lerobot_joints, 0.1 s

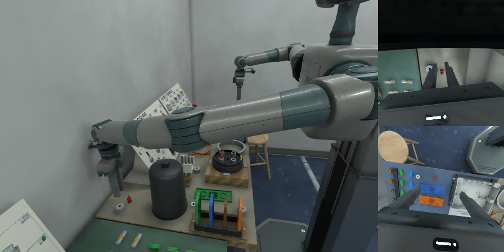R joints 75 102 -83 118 -91 83 -164, 351 -604 169, 0 0 -100, 0 100 0, 128. L joints 81 20 -97 42 -88 77 -150, 800 256 55, 0 0 -100, 13 -99 0, 24. Torso joints 741. Base. Camera 373 785 601, 22 -88 -41, -97 -22 -4
{"right_j1.pos": 75.4, "right_j2.pos": 101.6, "right_j3.pos": -82.5, "right_j4.pos": 117.8, "right_j5.pos": -90.7, "right_j6.pos": 82.5, "right_j7.pos": -163.6, "right_grip.pos": 100, "left_j1.pos": 81.3, "left_j2.pos": 19.7, "left_j3.pos": -97.1, "left_j4.pos": 42.0, "left_j5.pos": -88.4, "left_j6.pos": 76.8, "left_j7.pos": -149.6, "left_grip.pos": 19, "t1.pos": 740.7, "forward.pos": 0.0, "left.pos": 0.0, "turn_left.pos": 0.0}

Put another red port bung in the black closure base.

{"right_j1.pos": 75.4, "right_j2.pos": 101.6, "right_j3.pos": -82.5, "right_j4.pos": 117.8, "right_j5.pos": -90.7, "right_j6.pos": 82.5, "right_j7.pos": -163.6, "right_grip.pos": 100, "left_j1.pos": 81.4, "left_j2.pos": 21.2, "left_j3.pos": -97.4, "left_j4.pos": 45.8, "left_j5.pos": -88.8, "left_j6.pos": 76.5, "left_j7.pos": -147.3, "left_grip.pos": 19, "t1.pos": 740.7, "forward.pos": 0.0, "left.pos": 0.1, "turn_left.pos": 0.0}
